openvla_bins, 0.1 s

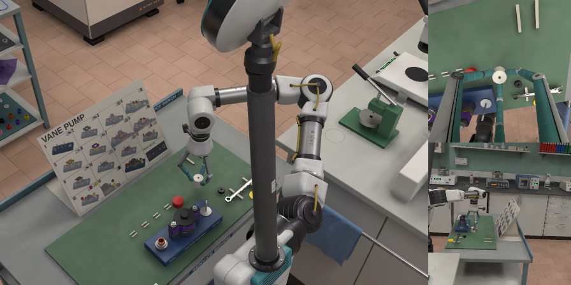R -53 121 1696, -5 70 71, 99 -4 10, 28, tips 0 -20 199, 17 10 200, -18 11 199. Camera 1375, 5 -70 -72

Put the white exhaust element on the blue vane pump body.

129 127 120 128 129 129 19 128 128 128 128 128 128 128 128 128
